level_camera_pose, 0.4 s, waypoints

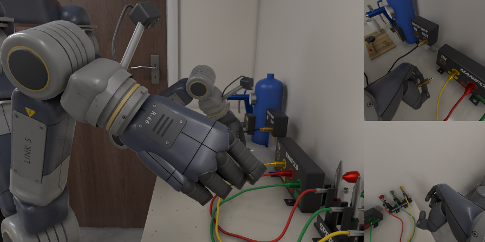R 60 159 311, 53 71 47, 66 0 -75, 16, tips 17 25 106, 17 69 107, 6 43 74, -10 40 66, -21 40 59. L 166 316 711, 29 88 -39, -40 -25 -88, 0, tips 19 -40 105, 18 -62 107, 6 -45 63, -11 -43 56, -22 -42 51. Base. Camera 1179, 0 29 96, 100 0 0
R515540328553571547566500425016t500500500i500500500m500500500r500500500l500500500 L542579428529588461460475412000t500500500i500500500m500500500r500500500l500500500 B500500500

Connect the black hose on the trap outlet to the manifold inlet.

R515540328553571546565500424017i499501500m500500499r500500499 L549582431534589469488471405001t504475479i507528480m500501501
